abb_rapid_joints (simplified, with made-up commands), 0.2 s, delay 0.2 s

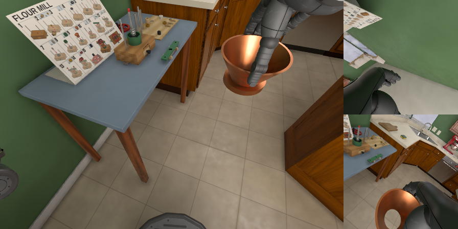R joints 131 42 -79 122 -89 99 -89, 398 -118 1129, 5 11 -99, 99 -17 3, 96, tips 15 -16 121, 21 112 120, 4 107 125, -12 106 122, -28 104 103. L joints -37 50 26 133 -103 -58 -41, 306 442 1122, 0 0 100, -97 -26 0, 96, tips 15 11 123, 21 -104 125, 4 -105 125, -12 -105 122, -28 -103 103. Torso joints 213. Base. Head 4 45. Camera 131 6 1292, 62 4 -79, 6 -100 -1
T_ROB_R: MoveAbsJ [131.2,42.0,-78.7,121.8,-89.3,99.3,-88.9], v10, fine, tool0;
T_ROB_R: g_MoveTo 96.0;
T_ROB_R: Set_thumb [15.2,-16.2,121.2];
T_ROB_R: Set_index [21.4,111.8,120.2];
T_ROB_R: Set_middle [4.3,106.8,124.8];
T_ROB_R: Set_ring [-12.2,105.6,121.6];
T_ROB_R: Set_little [-28.3,103.6,102.6];
T_ROB_L: MoveAbsJ [-36.6,50.0,26.2,133.0,-103.3,-57.5,-40.8], v10, fine, tool0;
T_ROB_L: g_MoveTo 96.0;
T_ROB_L: Set_thumb [15.0,10.8,123.5];
T_ROB_L: Set_index [20.6,-103.8,124.6];
T_ROB_L: Set_middle [3.6,-104.6,124.8];
T_ROB_L: Set_ring [-12.1,-105.0,121.7];
T_ROB_L: Set_little [-28.1,-103.1,103.0];
Set_torso [212.7];
Set_base [0.0,0.0,0.0];
Set_head [3.5,45.0];

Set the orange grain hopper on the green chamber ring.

T_ROB_R: MoveAbsJ [131.1,41.9,-78.8,121.6,-89.6,99.3,-89.1], v10, fine, tool0;
T_ROB_R: g_MoveTo 95.4;
T_ROB_R: Set_thumb [13.0,-6.2,123.3];
T_ROB_R: Set_index [20.5,104.8,122.4];
T_ROB_R: Set_middle [4.0,100.7,126.2];
T_ROB_R: Set_ring [-11.6,102.4,122.5];
T_ROB_R: Set_little [-28.2,103.9,103.1];
T_ROB_L: MoveAbsJ [-36.0,50.2,25.7,132.9,-103.2,-57.5,-41.2], v20, fine, tool0;
T_ROB_L: Set_thumb [15.3,10.6,123.5];
T_ROB_L: Set_index [20.9,-104.2,124.3];
T_ROB_L: Set_middle [3.6,-105.2,125.0];
T_ROB_L: Set_little [-28.0,-102.9,103.7];
Set_base [0.1,0.0,0.0];
